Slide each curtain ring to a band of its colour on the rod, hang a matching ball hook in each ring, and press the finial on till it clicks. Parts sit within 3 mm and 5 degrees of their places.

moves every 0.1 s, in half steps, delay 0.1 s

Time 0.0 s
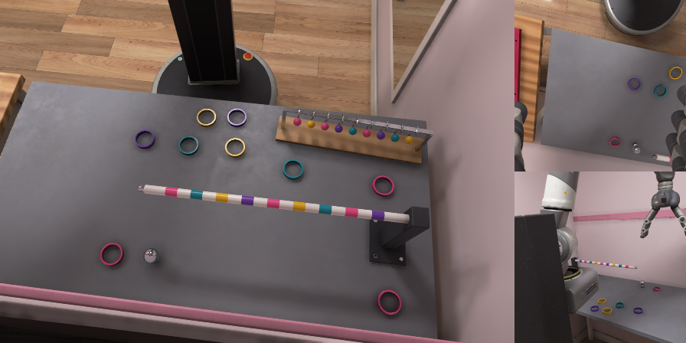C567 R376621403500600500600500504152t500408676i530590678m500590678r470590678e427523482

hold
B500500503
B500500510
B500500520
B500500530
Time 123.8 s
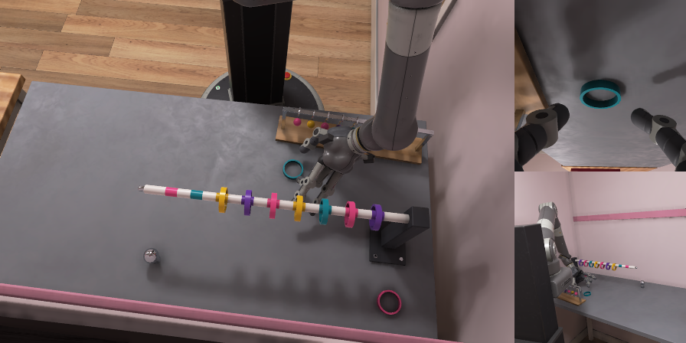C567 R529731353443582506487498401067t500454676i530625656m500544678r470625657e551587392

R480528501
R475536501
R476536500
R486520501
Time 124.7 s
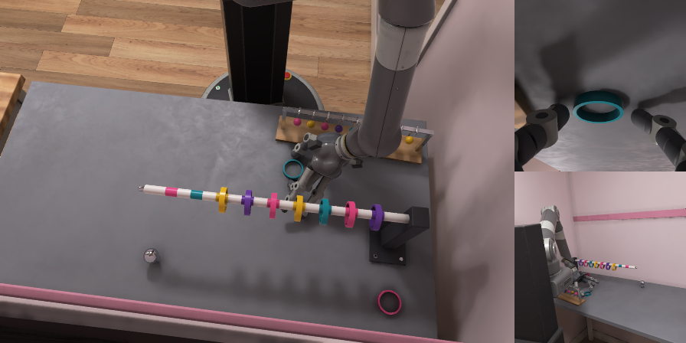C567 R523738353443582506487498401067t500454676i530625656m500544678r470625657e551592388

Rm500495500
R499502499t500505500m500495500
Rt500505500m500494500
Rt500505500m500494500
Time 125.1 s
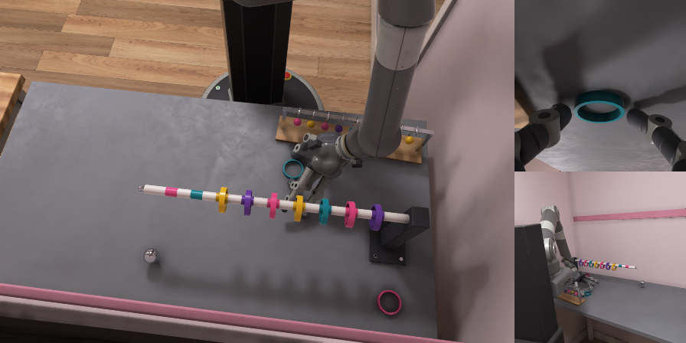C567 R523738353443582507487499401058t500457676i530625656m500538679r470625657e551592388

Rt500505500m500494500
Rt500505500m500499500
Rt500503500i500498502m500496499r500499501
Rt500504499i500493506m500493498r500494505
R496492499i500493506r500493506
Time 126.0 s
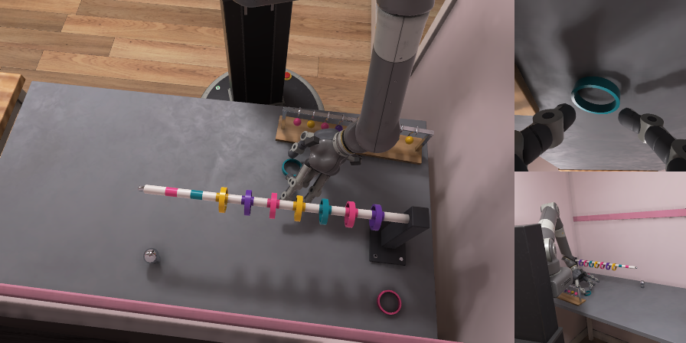C567 R520733353444583504487497401044t500462675i530616664m500529677r470616664e547586390

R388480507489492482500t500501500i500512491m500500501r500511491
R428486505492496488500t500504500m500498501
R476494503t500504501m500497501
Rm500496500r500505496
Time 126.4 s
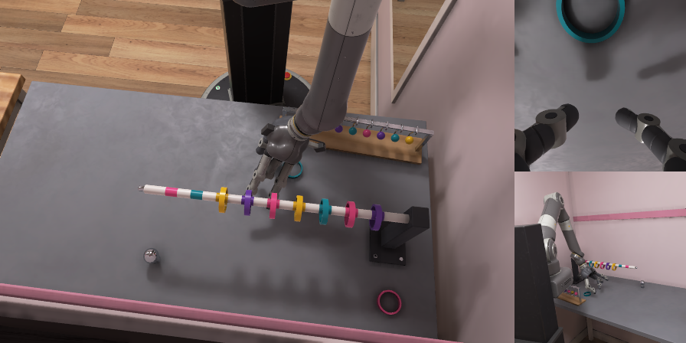C567 R499728354454589495492491401038t500465675i530622659m500526678r470622659e536574392

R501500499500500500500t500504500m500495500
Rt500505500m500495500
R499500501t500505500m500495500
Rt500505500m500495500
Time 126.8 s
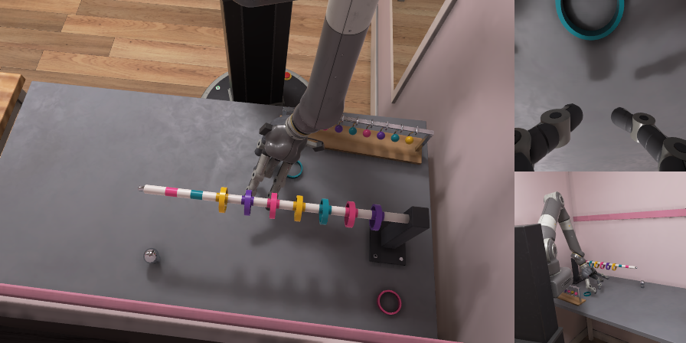C567 R499728354454589495492491401029t500469676i530623659m500521678r470625657e536574392

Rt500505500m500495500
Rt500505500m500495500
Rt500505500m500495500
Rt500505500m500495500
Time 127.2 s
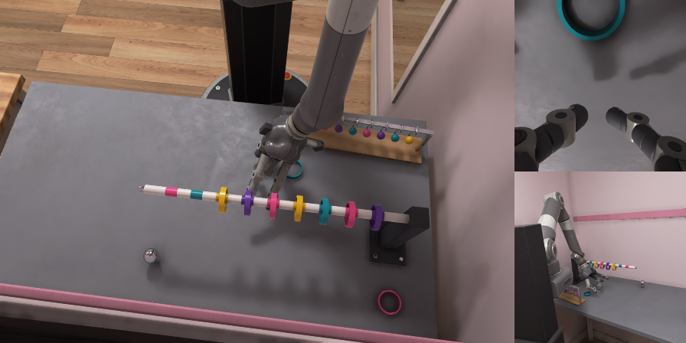C567 R499728354454589495492491401016t500476676i530623659m500515678r470625657e536574392

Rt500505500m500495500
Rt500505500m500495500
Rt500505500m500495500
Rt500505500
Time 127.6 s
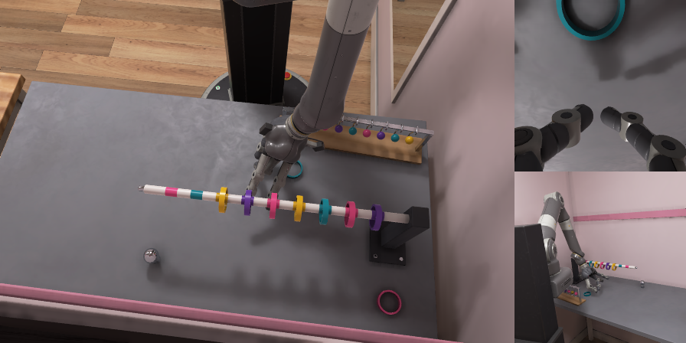C567 R499728354454589495492491401006t500481676i530623659m500510678r470625657e536574392

R507500501501502501500t500496500m500511500
R524500506506510505500t500486500m500521500
R544502505510520507500t500478500m500528500
R564508496510530504500t500474500m500528500
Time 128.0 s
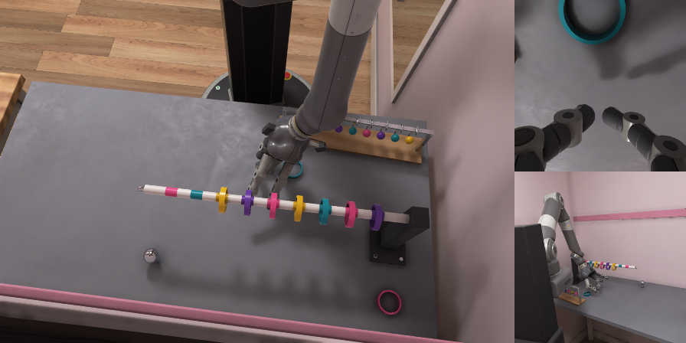C567 R503728355452588501487493401021t500476676i530623659m500521678r470625657e537576391

R577510484507536501500m500519500
R587510473506536503500
R582510475505532507500
R565508489506522511500
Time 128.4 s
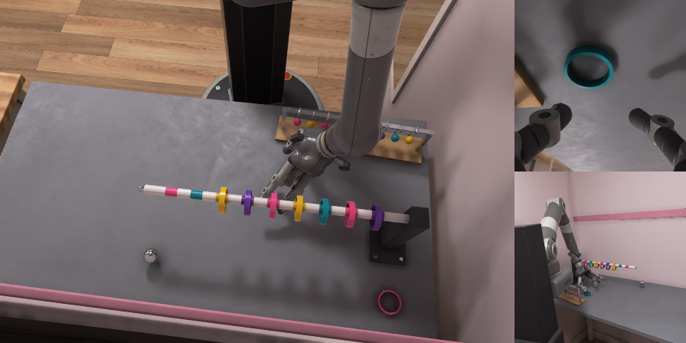C567 R520730351452586518461497408065t500455676i530623659m500543678r470625657e541586386

R541504500508512512500
R517500502
hold
hold
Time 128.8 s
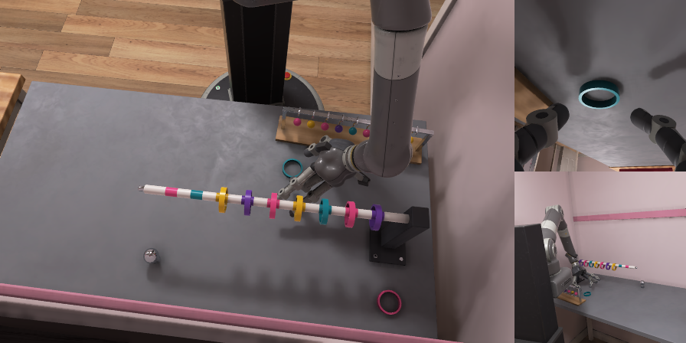C567 R528731351448582525454498411067t500454676i530623659m500544678r470625657e545592385

hold
R490516505
R479532511500502500500
R474538511
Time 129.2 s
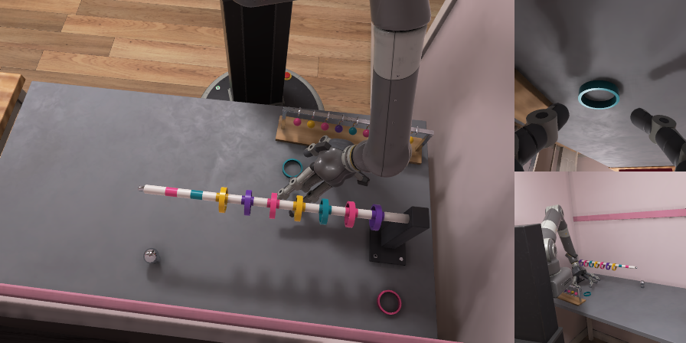C567 R527732351448582525454498411067t500454676i530623659m500544678r470625657e545592385

R478534507
R486520506
hold
hold
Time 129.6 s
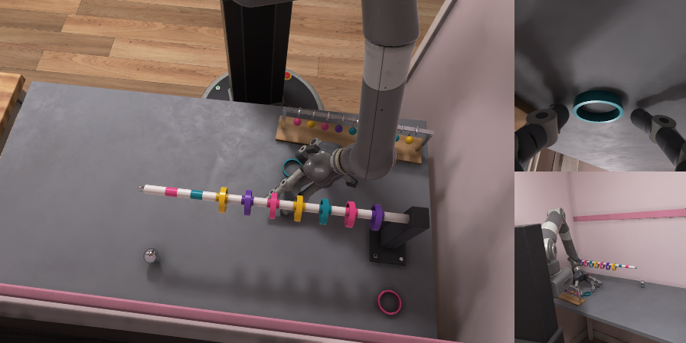C567 R522738353449582526453499412067t500454676i530623659m500544678r470625657e544596382

hold
Rt500505500m500495500
hold
Rm500495500
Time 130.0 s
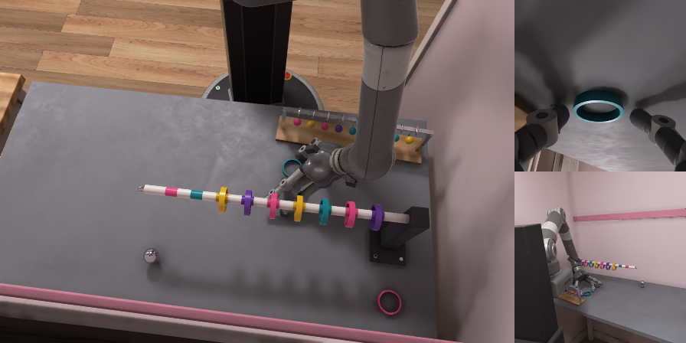C567 R522738353449582526453499412064t500454676i530623659m500542678r470625657e544596382

Rt500505500m500495500
Rt500505500m500495500
Rt500505500m500495500
Rt500505500m500494500
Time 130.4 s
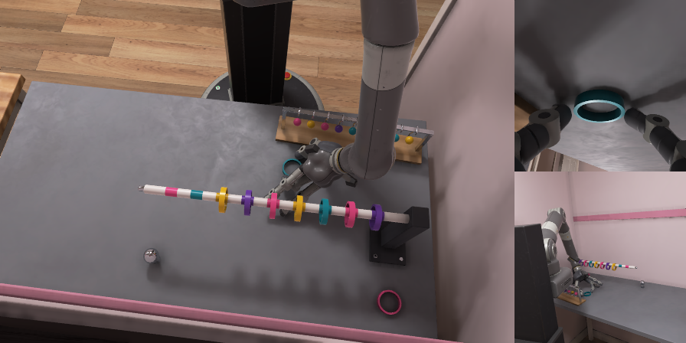C567 R522738353449582526453499412055t500457676i530623659m500535678r470625657e544596382

Rt500505500m500495500
Rt500501500m500499500
Rt500503500i500501499m500496499r500498502
Rt500505499i500497502m500494498r500493506
Ri500495504r500493506
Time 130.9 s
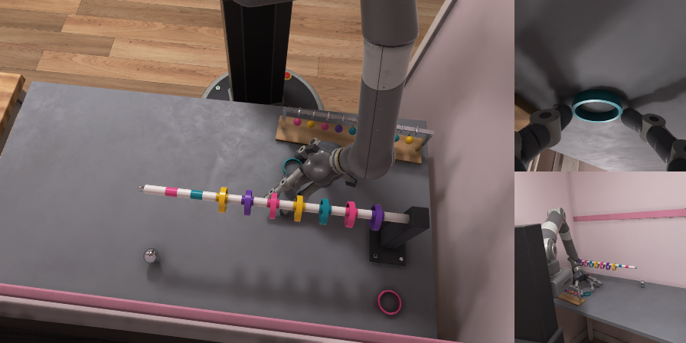C567 R522738353449582526453499412052t500457676i530622659m500533678r470624658e544596382

R496490499i500495504r500492506
R487466499496498499500i500498501r500492506
R460456502493498496500r500492506e471442517
R420466505487496494500i500501499r500492505e452438514
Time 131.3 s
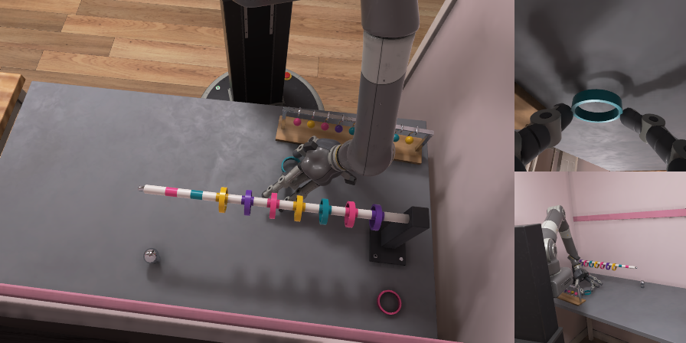C567 R518733353450583523454497411051t500458676i530611668m500532678r470613666e541589384

R393480505484494491500
R387484505483494489500
R387484508483494489500r500498501
R386484510481494488500
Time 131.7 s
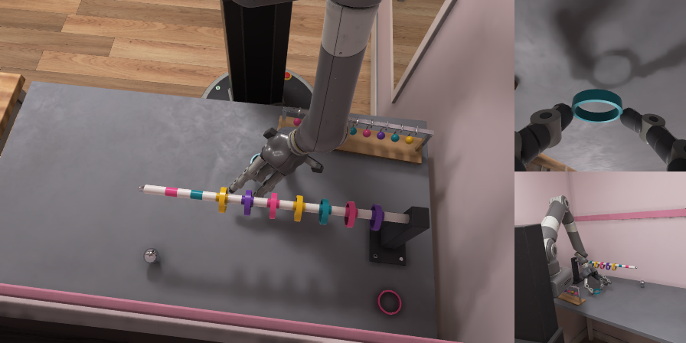C567 R497729354455588512457490410051t500458676i530610669m500532678r470607670e532579387

R383484507481494488500
R384484505483494489500
R386484507481494491500
R386484507480496490500
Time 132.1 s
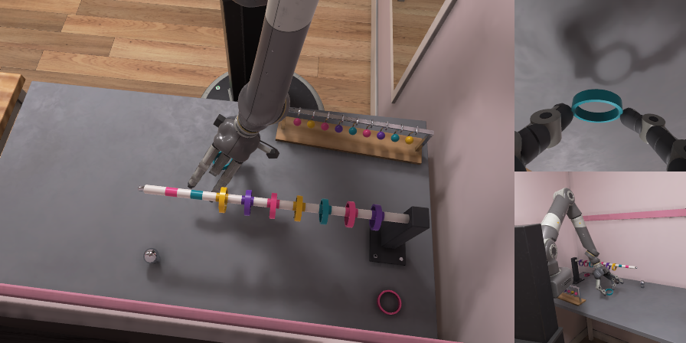C567 R471726355463593497460481410051t500458676i530610669m500532678r470606670e519571389

R386484507481494488500
R384484505481492488500
R387482502478492488500
R387480500475490488500e409496511
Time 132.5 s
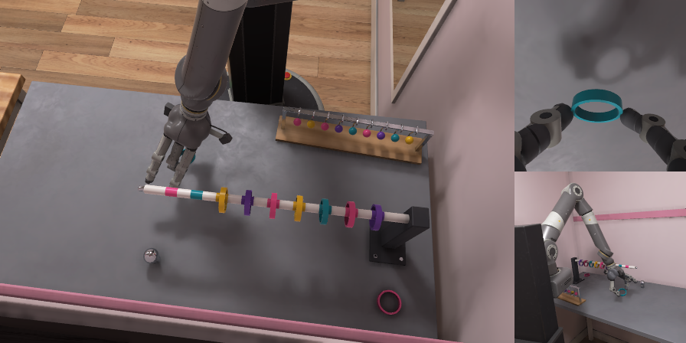C567 R446723356472594481462471412051t500458676i530610669m500532678r470606670e502568391

R392478494473484489500e411502514
R403474485467478489500
R418470477463474488500
R443470470461472489500
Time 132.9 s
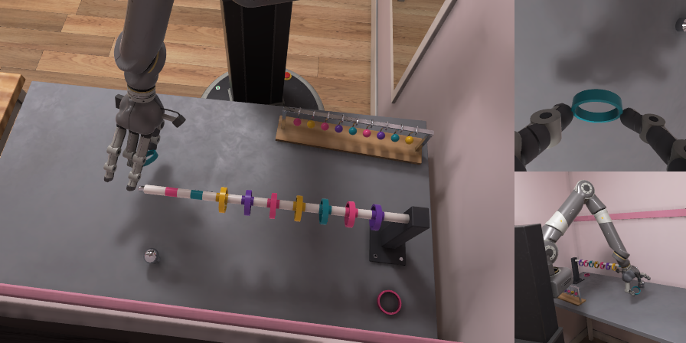C567 R423717354484589458471455416051t500458676i530610669m500532678r470606670e481567395

R469472463461470492500
R487472458460468493500
R498472458461466492500
R502474459464466492500
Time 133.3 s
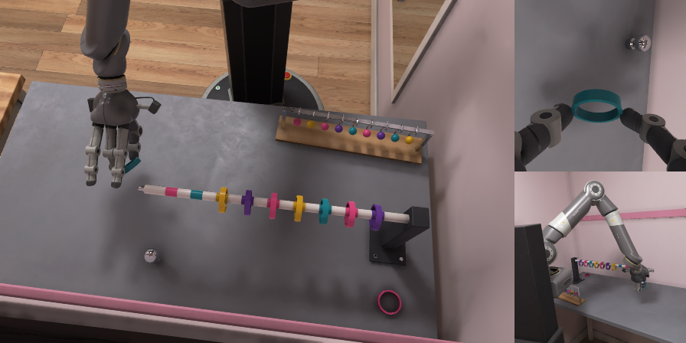C567 R417710346502574433486433427051t500458676i530610669m500532678r470606670e463571400

R504474457464464489500
R504472460467464486500
R501474463469464483500
R504474463469462483500
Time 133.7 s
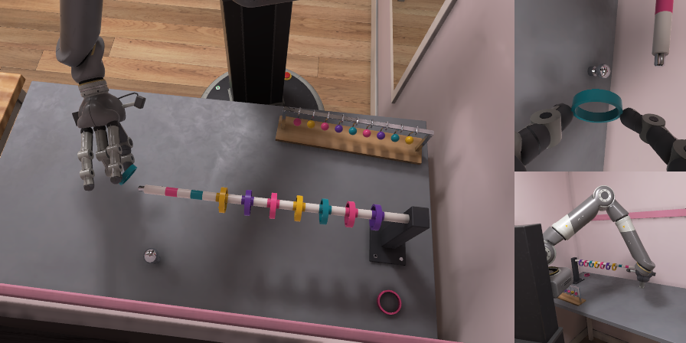C567 R418703337528554420498418443051t500458676i530610669m500532678r470606670e448579404

R505476464471462482500
R505476464472462480500
R506476467475462480500
R504478471476466481500
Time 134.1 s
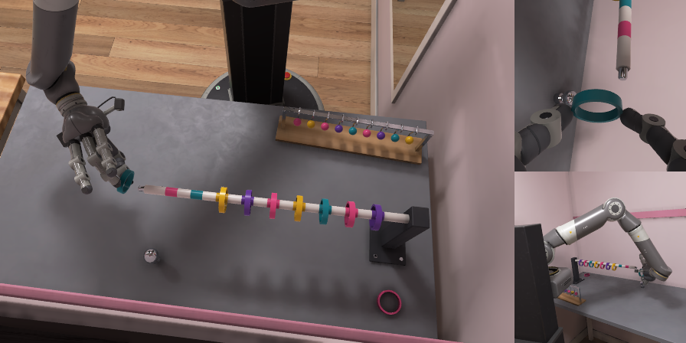C567 R420697330557531424499408462051t500458676i530610669m500532678r470606670e434594408

R505482477479472484500
R505486483485478489500
R504490487490486493500
hold
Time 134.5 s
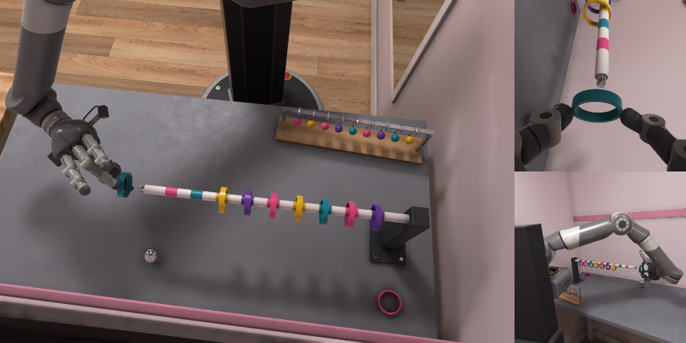C567 R421693326574516434497404473051t500458676i530610669m500532678r470606670e425609410

hold
hold
hold
hold
R524500495
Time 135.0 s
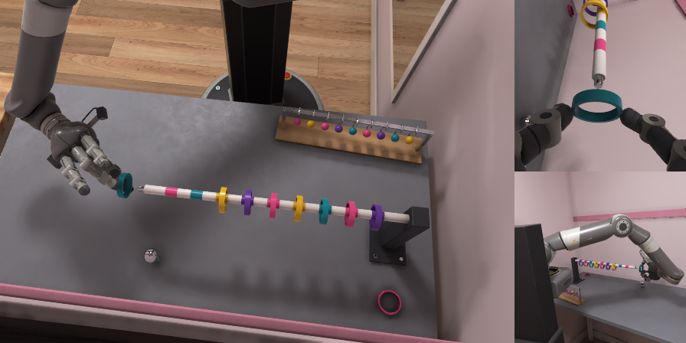C567 R421693325575514435496403474051t500458676i530610669m500532678r470606670e424612411

R550500489500498500500
R574498487
R587498487500498500500
R599500490
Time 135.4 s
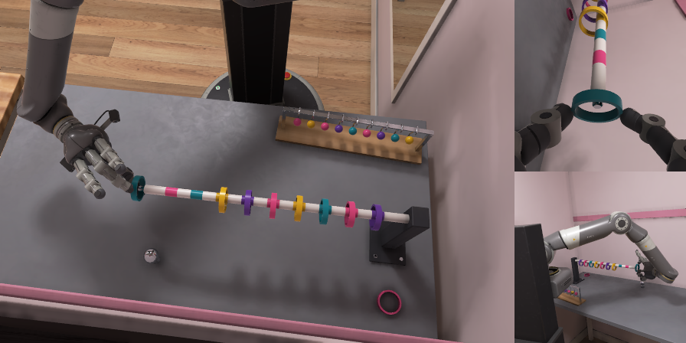C567 R431693323575514436496403475051t500458676i530610669m500532678r470606670e428607408

R604502490e545460465
R594506491
R578512495
R552516499
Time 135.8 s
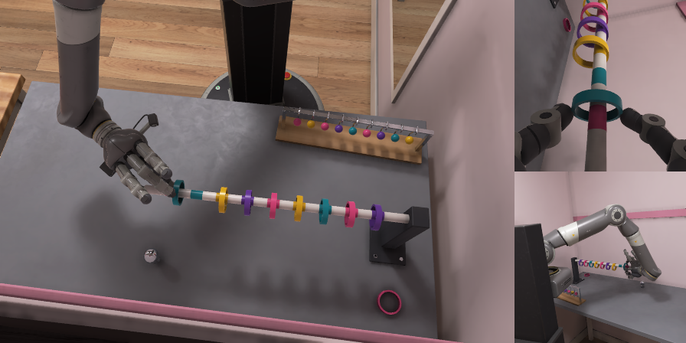C567 R453694321575514436496403475051t500458676i530610669m500532678r470606670e437599401

R530516500
R513510501
R504504501
hold
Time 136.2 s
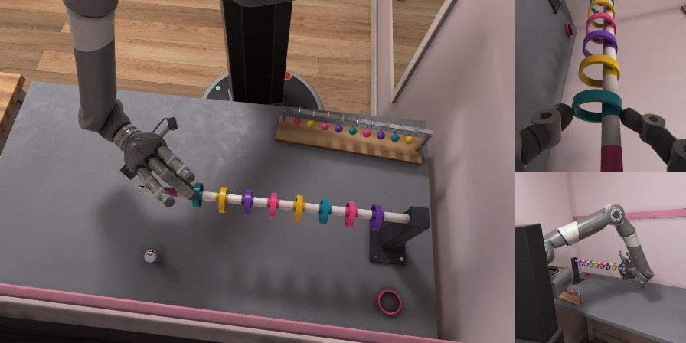C567 R461697321575514436496403475051t500458676i530610669m500532678r470606670e439599398

hold
Rt500503500i500503498m500496500
Rt500501500i500501499m500498500
Rt500499500i500501500m500501500
Rt500497500m500502500
Rt500496500i500501499m500503500
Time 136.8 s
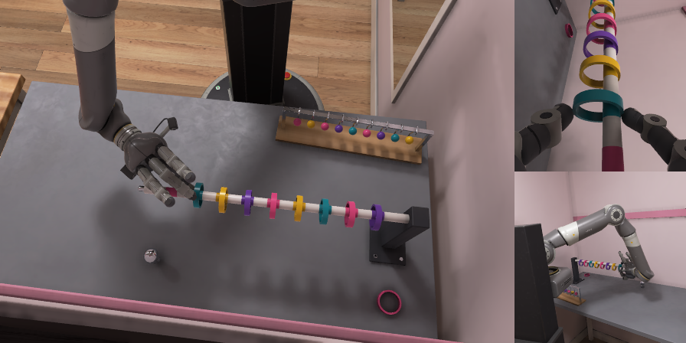C567 R461697321576514436496403474053t500458676i530609670m500534678r470606670e439599398

Rt500495500i500499501m500504500
Rt500495500i500508495m500508500r500509494
Rt500498500i500511492r500513492
Ri500511491m500505500r500513491
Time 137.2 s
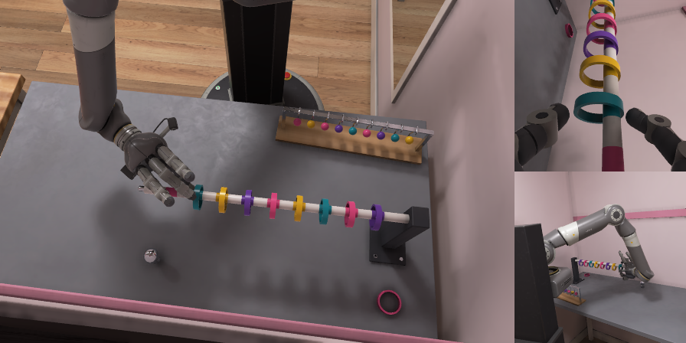C567 R461697321576514436496403474065t500453676i530615665m500541678r470614666e439599398

Ri500506495m500503500r500510492
R499500504i500506495
R494498524
R492494547503502500500
